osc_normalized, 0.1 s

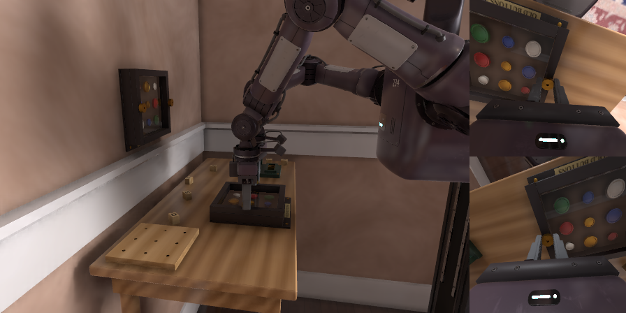R 471 -180 62, 0 0 -100, 20 98 0, 22. L 472 14 62, 0 0 -100, -18 98 0, 22. Base. Camera 369 771 383, 17 -95 -25, -98 -17 0

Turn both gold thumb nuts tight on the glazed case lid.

[0.000, 0.000, 0.000, 0.000, 0.000, 0.009, 0.41, 0.000, 0.000, 0.000, 0.000, 0.000, 0.009, 0.41, 0.000, 0.000, 0.000]
